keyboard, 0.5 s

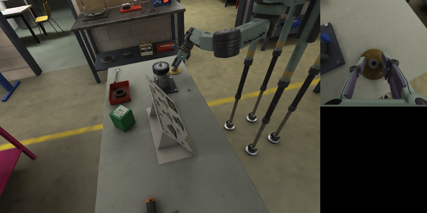R 28 607 1001, -49 86 13, 26 0 97, 43. Base. Camera 638, -8 69 72, 99 11 0

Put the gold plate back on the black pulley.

> x40
